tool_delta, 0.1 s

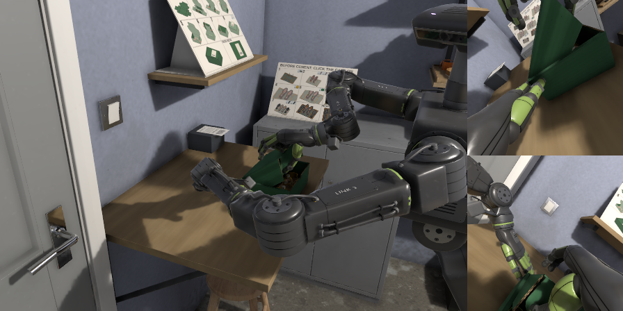R 124 452 966, -46 88 11, -86 -47 21, 64, tips 14 8 124, 24 87 125, 6 87 125, -10 40 66, -21 39 60. L -7 584 927, 5 99 15, -26 16 -95, 29, tips 56 -104 74, 26 -142 97, 4 -154 102, -18 -145 98, -40 -123 85. Base. Camera 1515, 1 41 91, 100 -1 0

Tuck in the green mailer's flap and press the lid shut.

R499501501500500500485t500504501i500500500m500500500r501500500l501499499 L501500500500499501501t500500500i503501501m500501500r500501499l501500500 B500500500
